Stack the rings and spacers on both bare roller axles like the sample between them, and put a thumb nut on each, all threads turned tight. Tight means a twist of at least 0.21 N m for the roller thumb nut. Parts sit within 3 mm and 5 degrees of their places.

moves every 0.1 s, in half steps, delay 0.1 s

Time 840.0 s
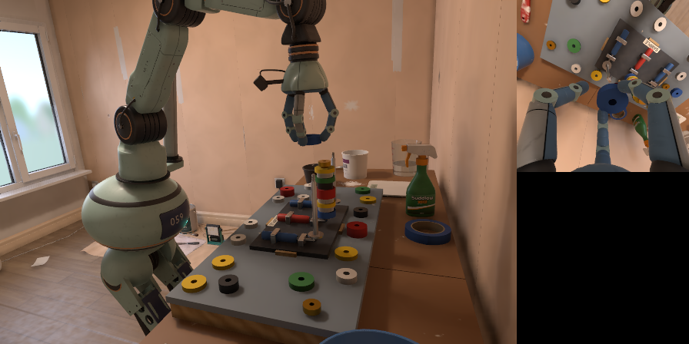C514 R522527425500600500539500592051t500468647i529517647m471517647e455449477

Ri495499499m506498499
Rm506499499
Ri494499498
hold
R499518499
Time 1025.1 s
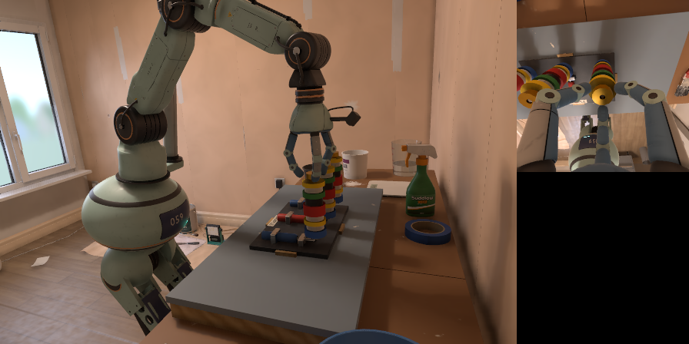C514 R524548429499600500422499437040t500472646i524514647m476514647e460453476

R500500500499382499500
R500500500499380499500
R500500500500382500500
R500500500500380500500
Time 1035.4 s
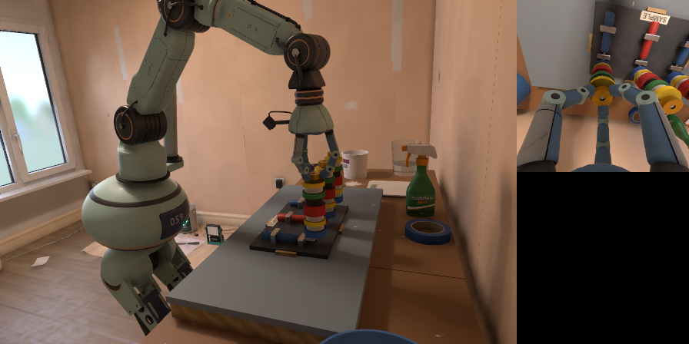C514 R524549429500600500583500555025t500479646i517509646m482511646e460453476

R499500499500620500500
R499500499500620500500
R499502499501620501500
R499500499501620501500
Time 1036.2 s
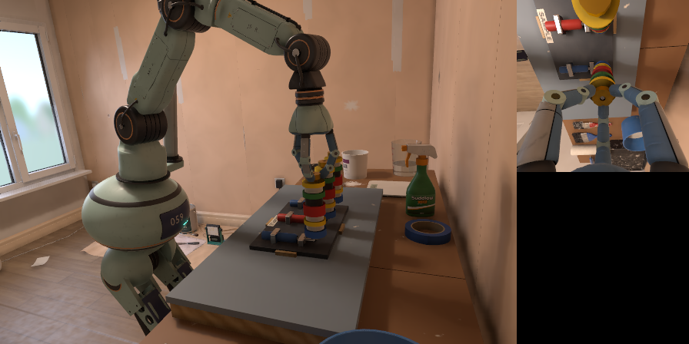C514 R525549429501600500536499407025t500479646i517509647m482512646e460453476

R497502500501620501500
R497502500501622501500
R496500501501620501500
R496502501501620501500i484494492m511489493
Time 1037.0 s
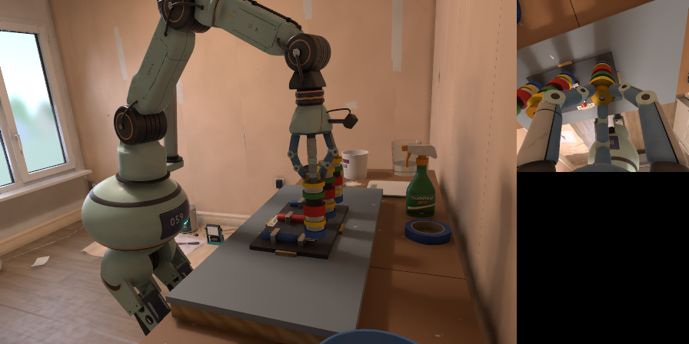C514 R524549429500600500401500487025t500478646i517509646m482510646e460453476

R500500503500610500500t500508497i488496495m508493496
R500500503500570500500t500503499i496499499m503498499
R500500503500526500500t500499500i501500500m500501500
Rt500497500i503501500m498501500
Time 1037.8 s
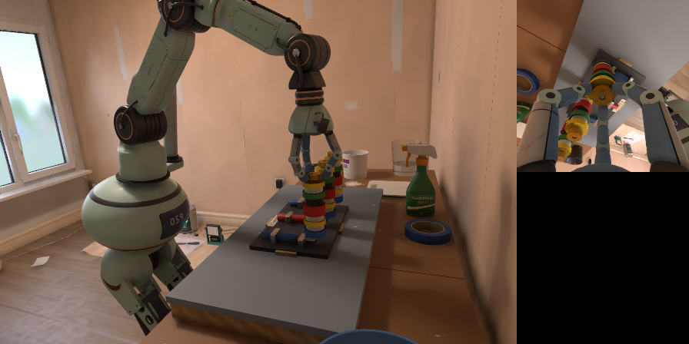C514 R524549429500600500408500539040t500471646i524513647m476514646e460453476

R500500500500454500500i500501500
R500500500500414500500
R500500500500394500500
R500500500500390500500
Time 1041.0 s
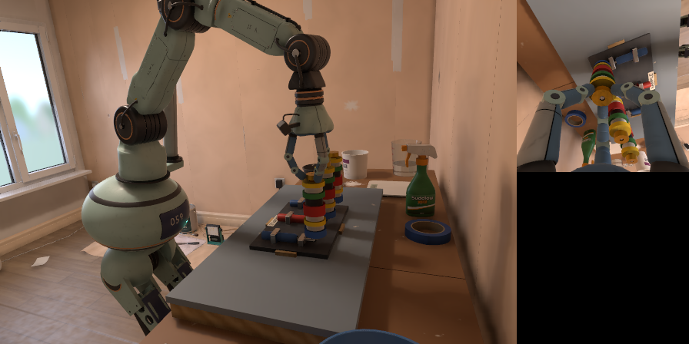C514 R524549429500600500471500596026t500478647i519510646m482510647e460453476

R500500500500548500500t500517492i480489489m518489489
R500500500500590500500t500519490i477487486m521487486
R500500500500608500500t500521488i474486483m525485483
R500500500501614501500t500524487i470484480m528483480
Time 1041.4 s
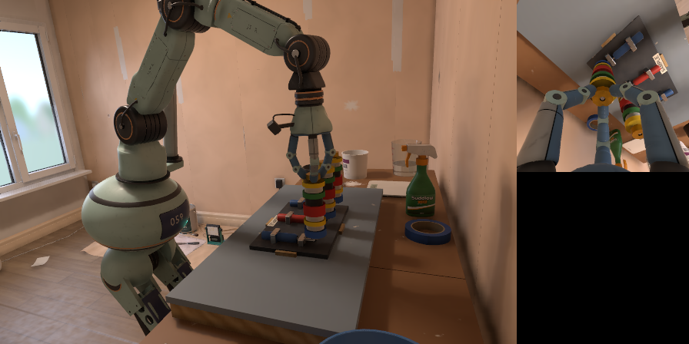C514 R524550429500600500526500596024t500480646i518509646m483511646e460453476

R500500500501614501500t500526485i467483477m530481477
R500498500500614500500t500528483i465481473m533479473
R500498500500612500500
R500498500500614500500i465482473
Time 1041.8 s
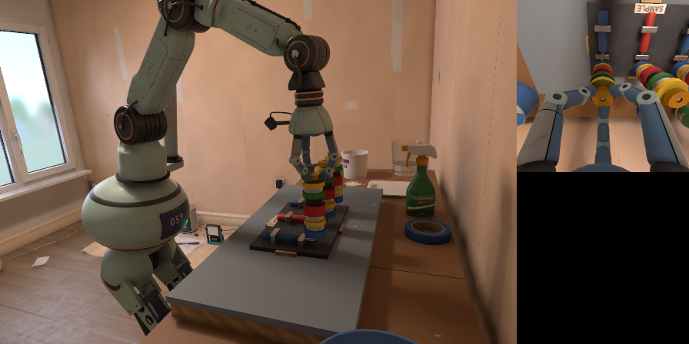C514 R524550429501600500585500553023t500481646i517509645m483511646e460453476

R500498500501614501500
R499498499501614501500
R499498499500612500500
R499498499500612500500
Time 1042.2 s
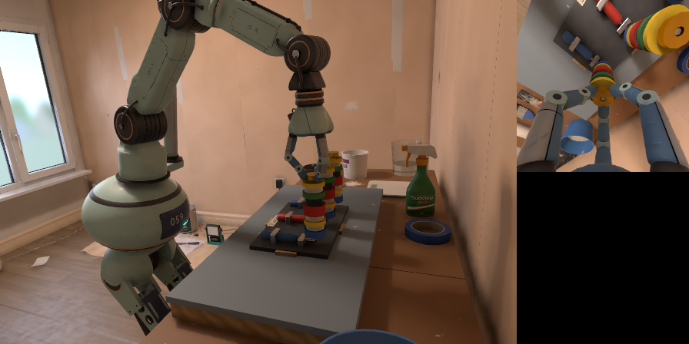C514 R524550429500600500592500461023t500481646i517509645m483511646e460453476

R499498499500612500500
R499498499501614501500i464483473m532478473
R499498499501614501500
R497498500500606500500
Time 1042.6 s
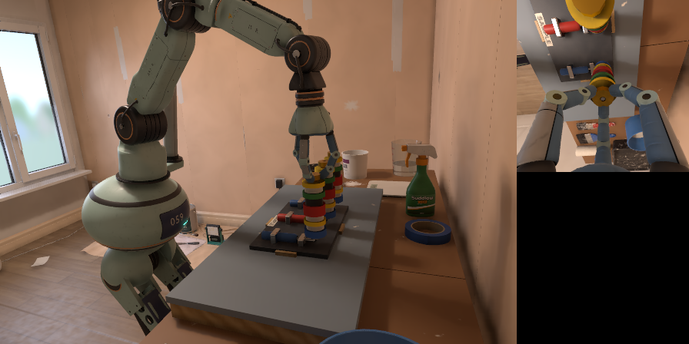C514 R525550429500600500532500405023t500481646i518509645m483511646e460453476

R497498500500566500500
R497498500500524500500i463485473m531477474
hold
hold
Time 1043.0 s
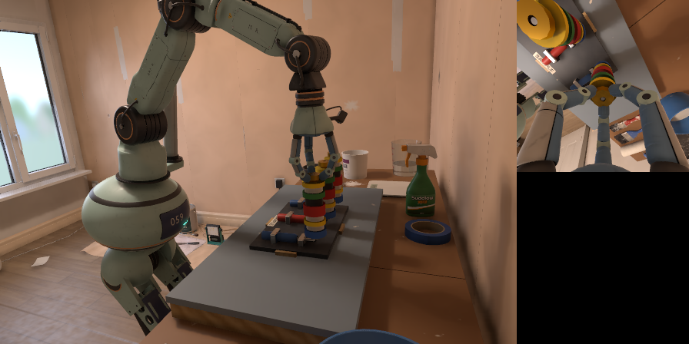C514 R525550429500600500503500400023t500481646i518509646m483511646e460453476

R497498500501542501500
R497498500501584501500
R497498500500598500500
R497498500500592500500i462486473
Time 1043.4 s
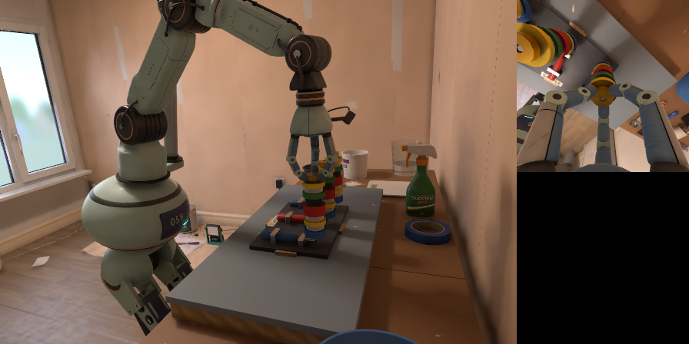C514 R525550429500600500456500410023t500481646i518508645m483511646e460453476

R497498500500560500500
Ri461488472m529474473
hold
hold
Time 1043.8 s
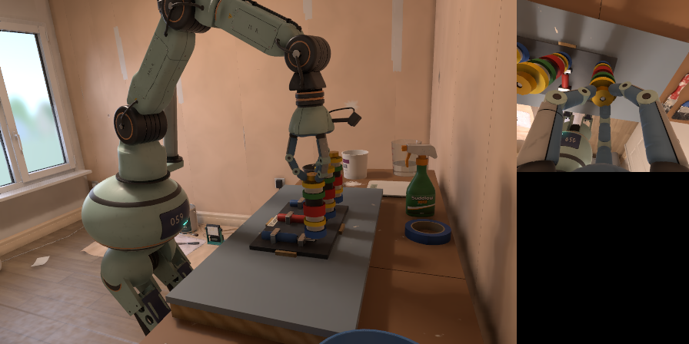C514 R525550429500600500435500424023t500481646i518508646m485513645e460453476

R497498500501538501500i461488472m528473474
R499498501501570501500i465483473m527473475
R499498501500554500500
Rt500529483i467480474m526472475
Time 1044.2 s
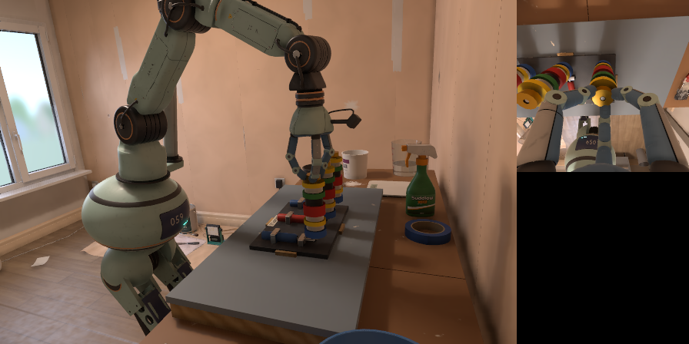C514 R524550429500600500414500449023t500481646i514514645m486513645e460453476

hold
hold
Rt500516493i481489490m516487490
R500496500t500500499i499500500m501500500
Rt500498500i501501500m498501500
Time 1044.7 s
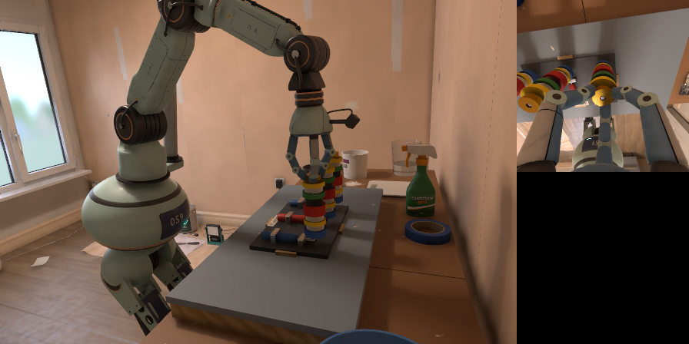C514 R524550429500600500414500450025t500479646i516513646m486514646e460453476

R499496501t500496500i502502500m496501500
R494484506t500490500i509504500m490503500
R486472514t500478500i522510500m479508501
R467462535t500483500i520508500m482507501
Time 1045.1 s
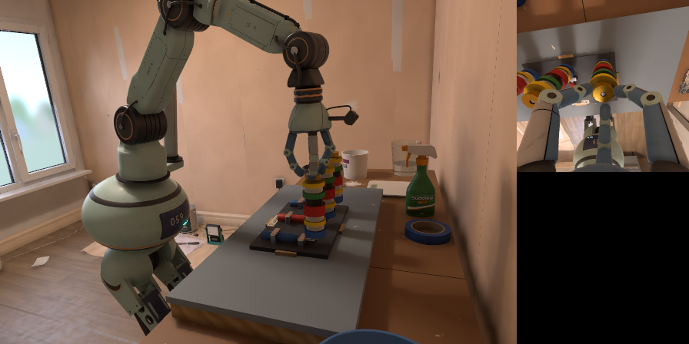C514 R523546431500600500413500450047t500467647i525518647m475517646e458451477

R447458555i512504500
R433458569
R429464573m498500500
R428466575
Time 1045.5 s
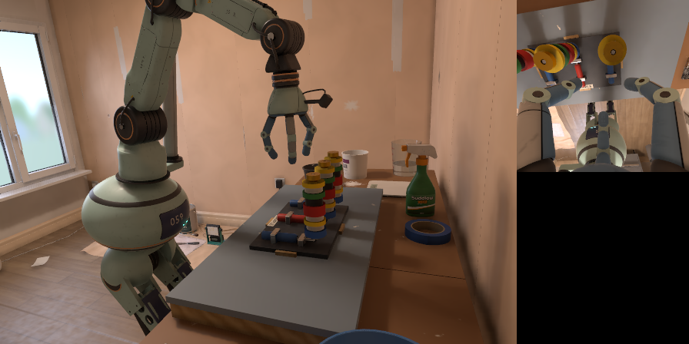C514 R510538444501600499413500450069t500457646i537522647m464522647e444439488

R428466575m499500500
R426464576
R430466572
R444474558
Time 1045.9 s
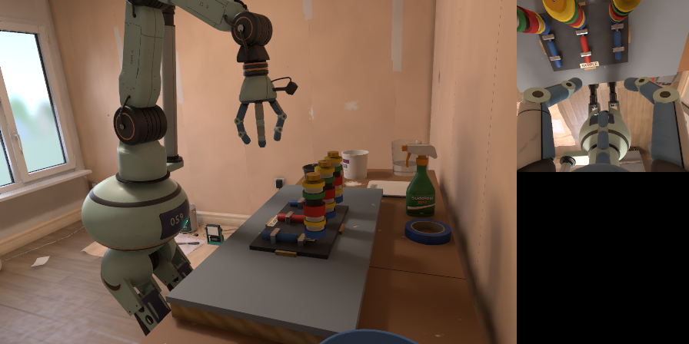C514 R496531459501600499413500450070t500457646i537522647m463522647e431433498

R462484539
R482492519
hold
R501500501
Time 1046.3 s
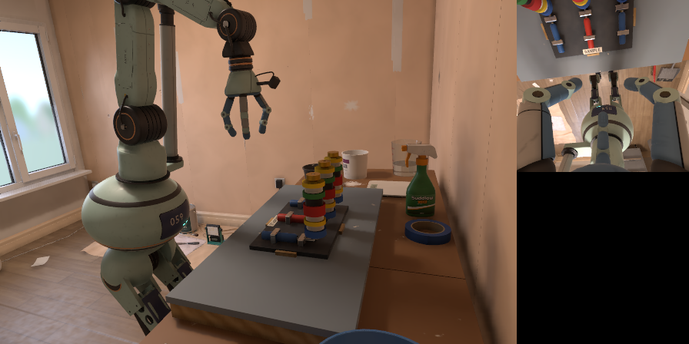C514 R489528466501600500413500450070t500457646i537522647m463522647e420430504

hold
hold
hold
hold
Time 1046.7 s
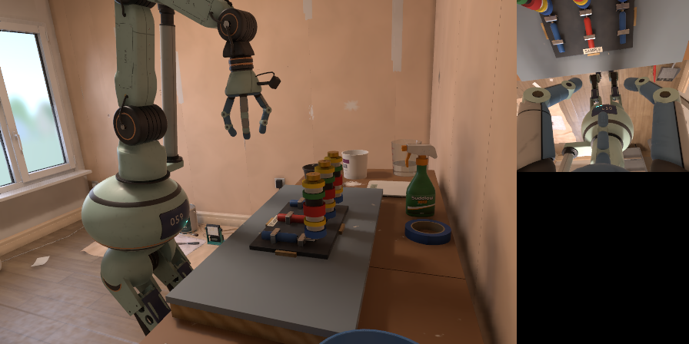C514 R489528466500600500413500450070t500457646i537522647m463522647e420430504

hold
hold
hold
hold
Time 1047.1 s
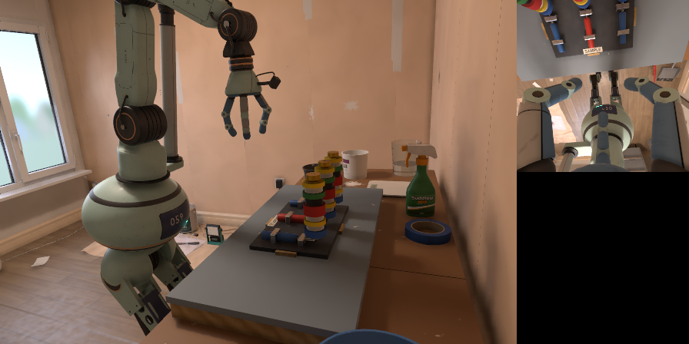C514 R489528466500600500413500450070t500457646i537522647m463522647e420430504

done
